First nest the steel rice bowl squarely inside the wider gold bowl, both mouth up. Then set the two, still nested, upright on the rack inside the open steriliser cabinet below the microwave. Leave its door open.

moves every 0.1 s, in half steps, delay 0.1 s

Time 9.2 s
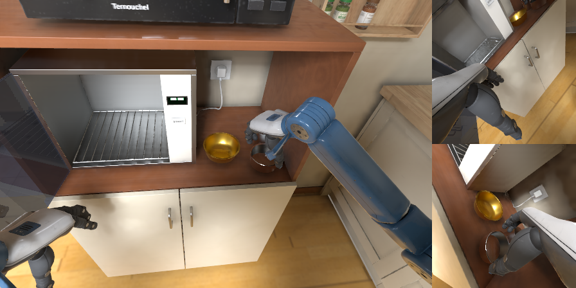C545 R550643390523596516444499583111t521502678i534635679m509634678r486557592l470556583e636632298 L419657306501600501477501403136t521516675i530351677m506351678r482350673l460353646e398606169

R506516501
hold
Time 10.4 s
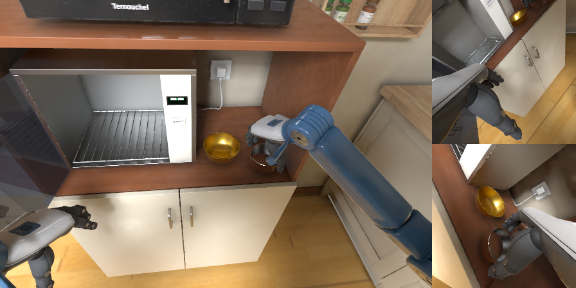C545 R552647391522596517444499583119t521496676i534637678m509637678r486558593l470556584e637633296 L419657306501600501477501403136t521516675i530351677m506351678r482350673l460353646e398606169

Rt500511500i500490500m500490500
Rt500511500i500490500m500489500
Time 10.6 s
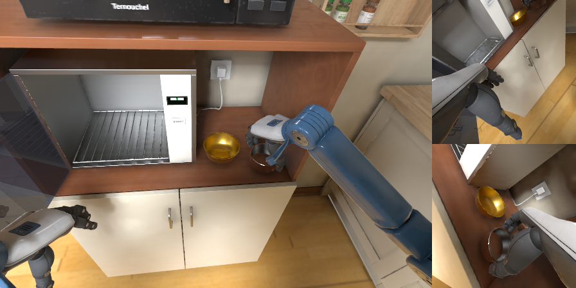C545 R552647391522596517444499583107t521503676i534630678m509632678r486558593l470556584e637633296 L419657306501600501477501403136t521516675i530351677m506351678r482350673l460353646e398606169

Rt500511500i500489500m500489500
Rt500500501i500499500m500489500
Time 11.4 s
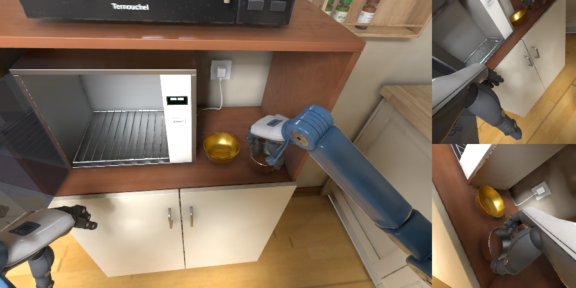C545 R552647391522596517444499583094t521510677i533625678m509625678r486557589l470556580e637633296 L419657306501600501477501403136t521516675i530351677m506351678r482350673l460353646e398606169

Rr500501496l500501497
Rr500501496l500501497
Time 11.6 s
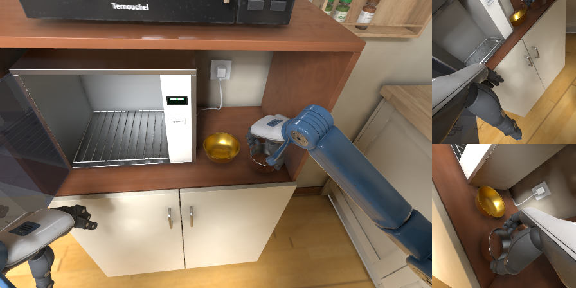C545 R552647391522596517444499583094t521509677i534625678m509624678r486558587l470557578e637633296 L419657306501600501477501403136t521516675i530351677m506351678r482350673l460353646e398606169

hold
R502488499r500501496l500501497
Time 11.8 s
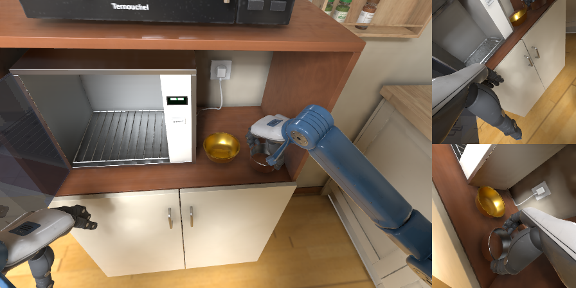C545 R552647391522596517444499583094t521509677i534625678m509624678r486558584l470558576e637633296 L419657306501600501477501403136t521516675i530351677m506351678r482350673l460353646e398606169

R499468498
R490446497500502500500r499501497l500501497
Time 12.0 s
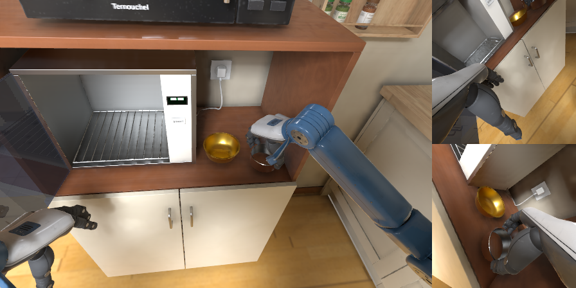C545 R552646391522596517444499583094t521509677i534625678m509624678r486559582l469558574e637633296 L419657306501600501477501403136t521516675i530351677m506351678r482350673l460353646e398606169

R476430495500506500500
R453428498500510500500r499502498
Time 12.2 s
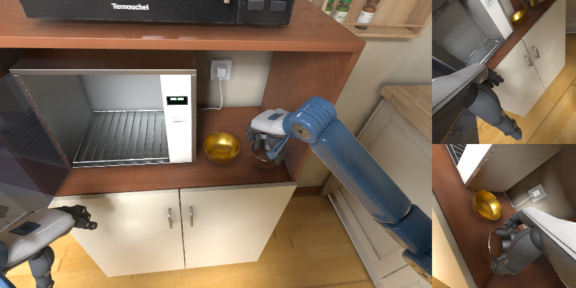C545 R550640390522596516445498583094t521509677i534625678m509624678r486559580l469559573e636632299 L419657306500600501477501403136t521516675i530351677m506351678r482350673l460353646e398606169

R430432503500512500500
R411448512499512498500
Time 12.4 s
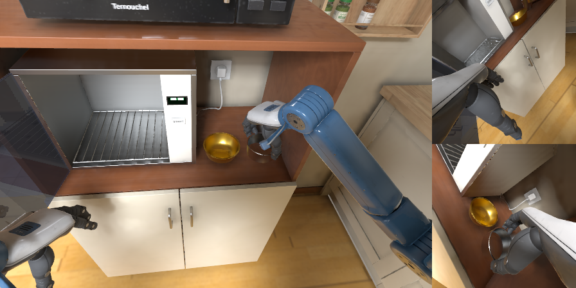C545 R545632390522596516448498586094t521509677i534625678m509624678r485560580l469559572e630631303 L419657306500600501477501403136t521516675i530351677m506351678r482350673l460353646e398606169

R401470522499512498500
R402492529500512500500e426462561
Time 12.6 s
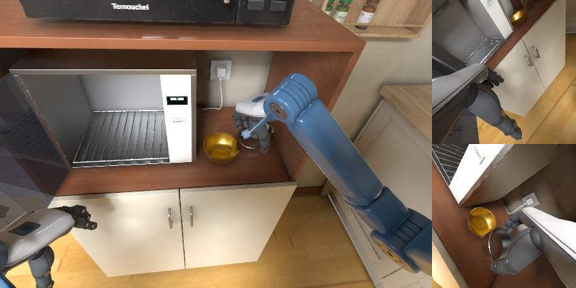C545 R535628392524596514453499588094t521509677i534625678m509624678r485561579l469559572e619629309 L419657306500600501477501403136t521516675i530351677m506351678r482350673l460353646e398606169

R410510530500512500500e464442572
R428516527503508500500e485440566 L504496499
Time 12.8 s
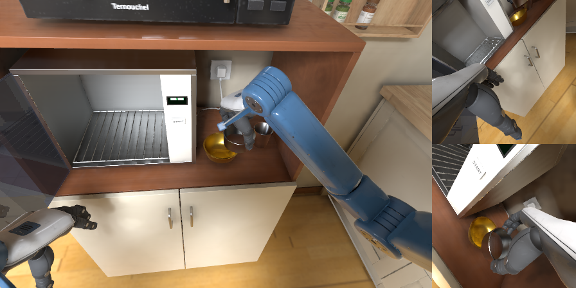C545 R524628395525596512457500590094t521509677i534625678m509624678r485561579l469559572e610626315 L418657306500600501477501403136t521516675i530351677m506351678r482350673l460353646e398606169

R446518521502506503500e481460542
R465512514e480484517
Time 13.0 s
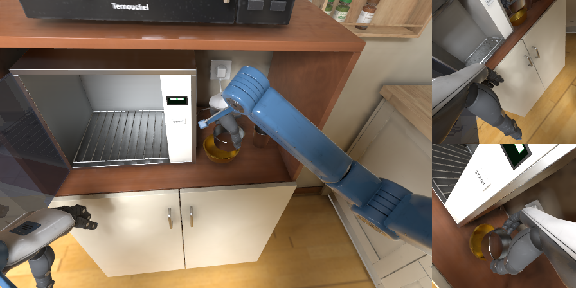C545 R517630398526596512460500592094t521509677i534625678m509624678r485561579l469559572e608619323 L419657307500600501477501403136t521516675i530351677m506351678r482350673l460353646e398606169

R485504504e490496503
R498500497501500502500
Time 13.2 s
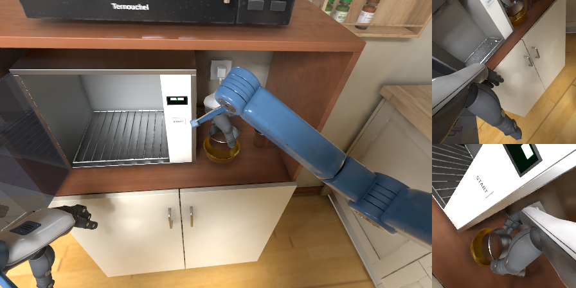C545 R514632400526596511461499592094t521509677i534625678m509624678r485561579l469559572e605617325 L419657307500600501477501403136t521516675i530351677m506351678r482350673l460353646e398606169

R503498498501500502500
hold
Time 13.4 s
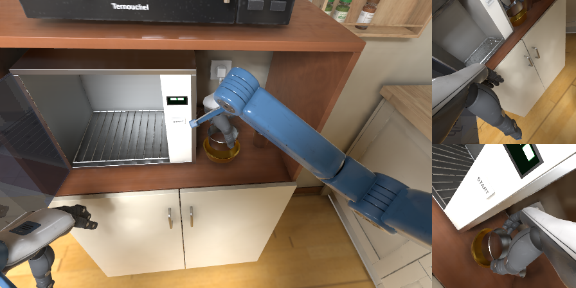C545 R513632400526596512461499592094t521509677i534625678m509624678r485561579l469559572e605617325 L419657306500600501477501403136t521516675i530351677m506351678r482350673l460353646e398606169

hold
R502516503
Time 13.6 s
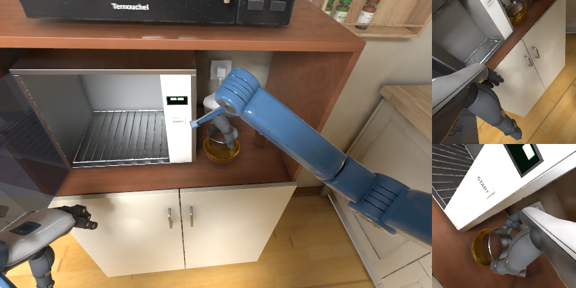C545 R514632400525596512461499592094t521509677i534625678m509624678r485561579l469559572e605617325 L419657306501600501477501403136t521516675i530351677m506351678r482350673l460353646e398606169

R505534506
R504542505
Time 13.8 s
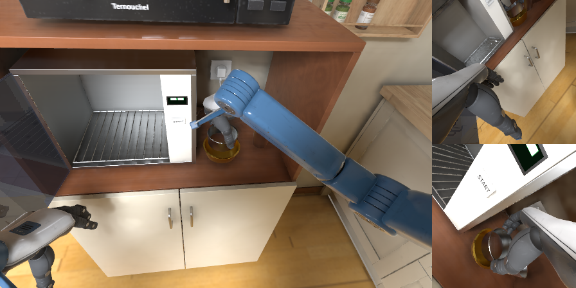C545 R514634400525596512461499592094t521509677i534625678m509624678r485561579l469559572e606617325 L419657306501600501477501403136t521516675i530351677m506351678r482350673l460353646e398606169

R503534500
R502526499
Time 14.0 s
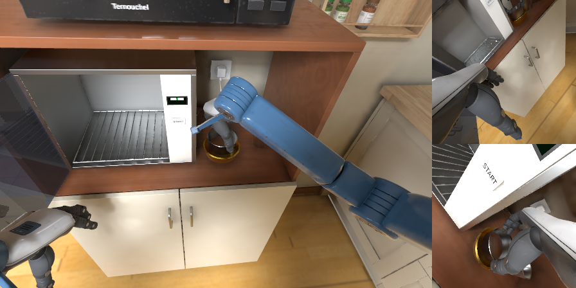C545 R514639401525596512461499592094t521509677i534625678m509624678r485561579l469559572e606619323 L419657307501600501477501403136t521516675i530351677m506351678r482350673l460353646e398606169

R503520498
R503510498
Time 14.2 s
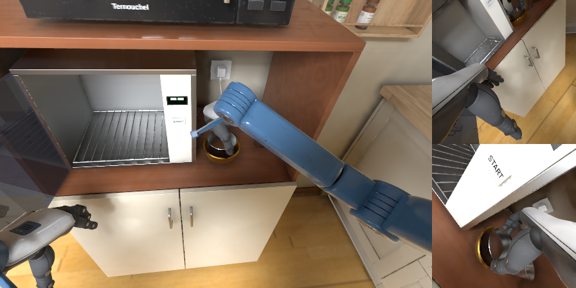C545 R514642401525596512461499592094t521509677i534625678m509624678r485561579l469559572e606620322 L419657307501600501477501403136t521516675i530351677m506351678r482350673l460353646e398606169

hold
hold
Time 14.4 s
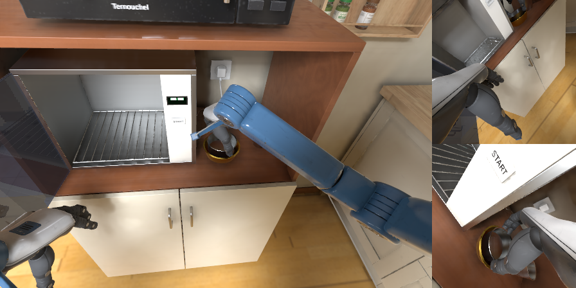C545 R514643401525596512461499592094t521509677i534625678m509624678r485561579l469559572e607620322 L419657307501600501477501403136t521516675i530351677m506351678r482350673l460353646e398606169

R502494499t501510500i500494500m499495499
R502490499t500503500i500498500m500498500
R504482499500502503500t500499500i500501500m500501500
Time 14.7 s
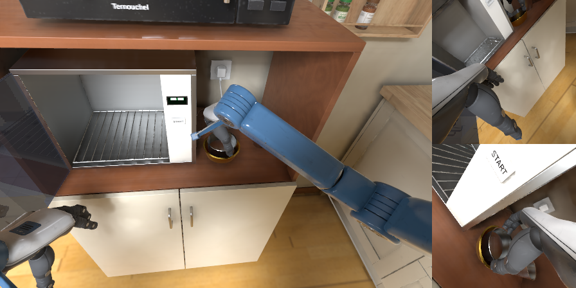C545 R514643401525596512461499592094t522509677i534625678m509624678r485561579l469559572e607620322 L419657307501600501477501403136t521516675i530351677m506351678r482350673l460353646e398606169

R504478499498504504500
R507478500498506507500i500501500m500501500
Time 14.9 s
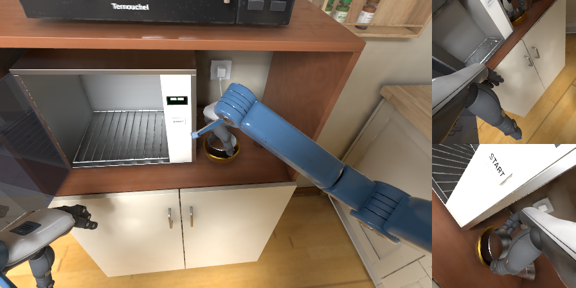C545 R514641401525596512461499592096t522508677i534625678m509625678r485561579l469559572e607620322 L419657307501600501477501403136t521516675i530351677m506351678r482350673l460353646e398606169

R508478501496508511500t500499500i500501500m500501500
R511482502494512515500t500497500i500503500m500503500e506500501
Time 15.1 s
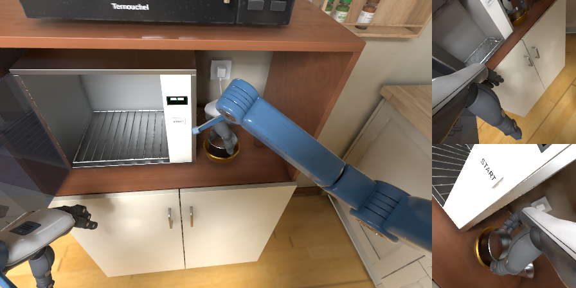C545 R514639401523597510463499593097t522507677i534626678m509626678r485561579l469559572e607620322 L419657307501600501477501403136t521516675i530351677m506351678r482350673l460353646e398606169

R514482502495514516500t500493500i500507500m500507500r500499502l501498503e514496505
R517484502494516519500t500491500i500509500m500509500r500499505l500498505e516500498
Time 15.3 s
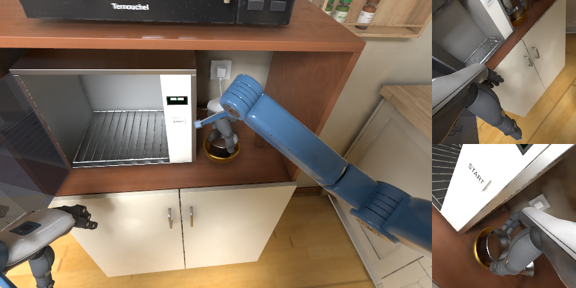C545 R515637401518598507467499594099t522506677i534627678m509627678r485561579l469559572e607620322 L419657307501600501477501403136t521516675i530351677m506351678r482350673l460353646e398606169

R520486503495518524500t500490500i500509500m500510500r501496507l501498508e512510489
R520490500495520526500t500490500i500509500m500510500r500498508l501498507
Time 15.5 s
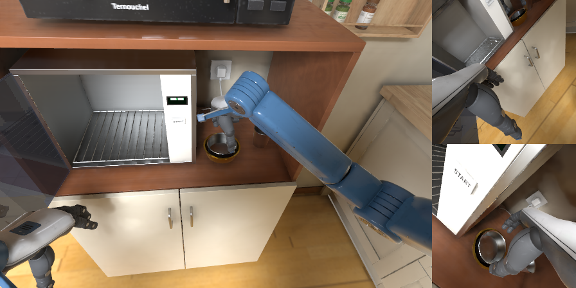C545 R516636402511599505473498596111t521501677i534633678m509632678r485559582l469558575e609620322 L419657307501600501477501403136t521516675i530351677m506351678r482350673l460353646e398606169

R519492498495520526500t500490500i499505501m500511500r500500506l501500504
R519496498495520526500t500490499i499506501m500510500r500500506l500500502
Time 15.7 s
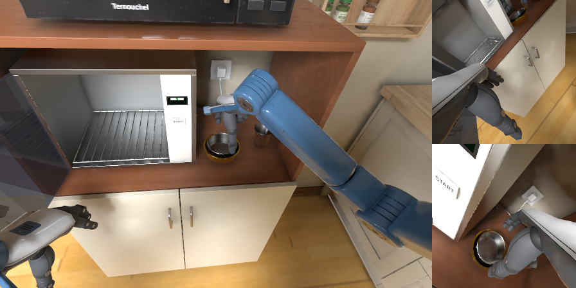C545 R517635402502600502480498598124t521494677i534639678m509639678r486557587l469556580e611622319 L419657307501600501477501403136t521516675i530351677m506351678r482350673l460353646e398606169

R520500497495520526500r500500503l500500503
R521504494498520527500i500506499r500500503
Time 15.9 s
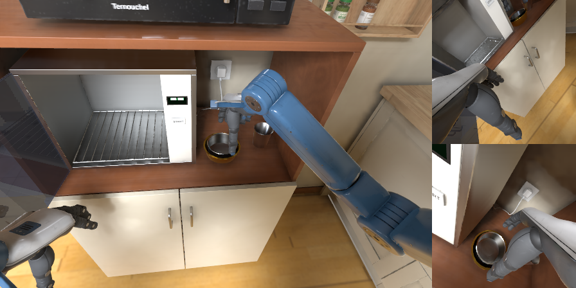C545 R519635402492600501487498599136t521487676i533643678m509646678r486558591l469556582e612625316 L419657306501600501477501403136t521516675i530351677m506351678r482350673l460353646e398606169

R521506494500520527500
R518508491501520524500r500500501l501499501
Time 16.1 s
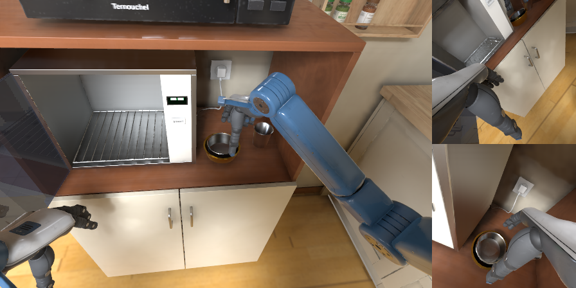C545 R520635401482598500495499600136t522485675i533646678m509649678r486557593l469556584e613629312 L419657307501600501477501403136t521516675i530351677m506351678r482350673l460353646e398606169

R516510491501518524500
R513512490501516522500
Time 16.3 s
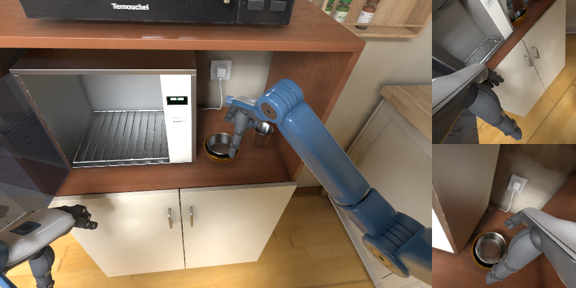C545 R521636401472596502502499600136t521484675i533649677m509649678r486558594l469556584e615632306 L419657306501600501477501403136t521516675i530351677m506351678r482350673l460353646e398606169

R514512492502514519500
R510510493502512516500
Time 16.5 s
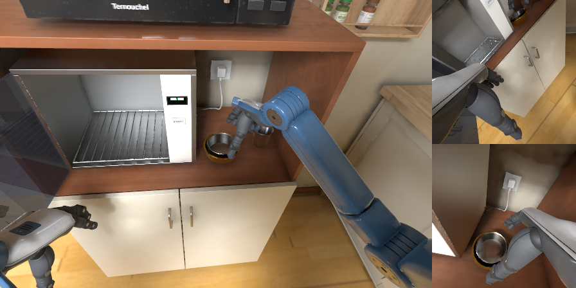C545 R522637400465593504508499600136t521484675i533649677m509649678r486557594l470555585e615636301 L419657306501600501477501403136t521516675i530351677m506351678r482350673l460353646e398606169

R508508494501508512500
R505506494502504506500
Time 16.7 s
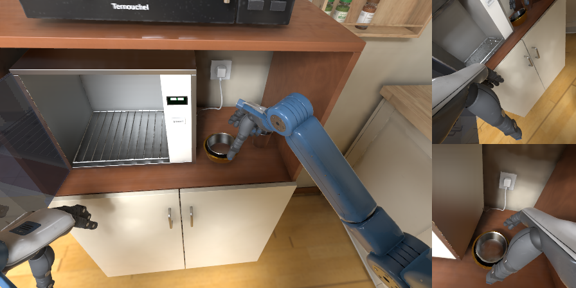C545 R523638399459591506513499599136t521484675i533649677m509649678r486557594l470555585e616638297 L419657307501600501477501403136t521516675i530351677m506351678r482350673l460353646e398606169

R503500498501502502500
hold
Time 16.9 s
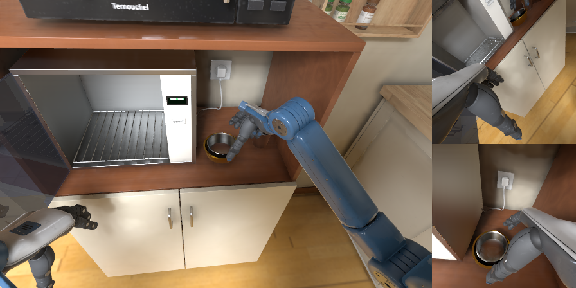C545 R523639399457590507514499599136t521484675i533649677m509649678r486557594l470555585e616639295 L419657307501600501477501403136t521516675i530351677m506351678r482350673l460353646e398606169

hold
hold
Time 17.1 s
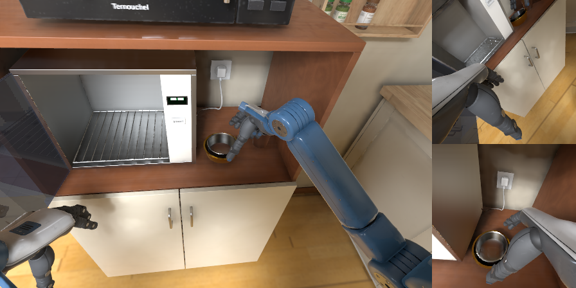C545 R523639399457590508515499599136t521484675i533649677m509649678r486557594l470555585e616639295 L419657307501600501477501403136t521516675i530351677m506351678r482350673l460353646e398606169

hold
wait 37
R499516498
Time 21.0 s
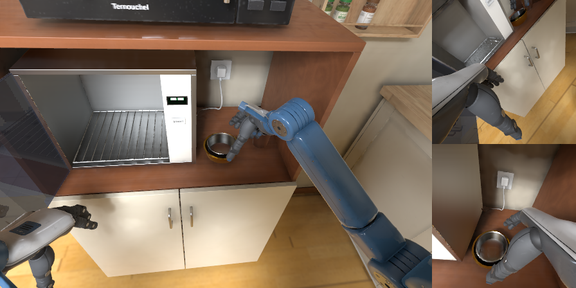C545 R523639399457590508515499599136t521484675i533649677m509649678r486557594l470555585e616639295 L419657307501600501477501403136t521516675i530351677m506351678r482350673l460353646e398606169

R496534501e503504490
R488544501e499506488
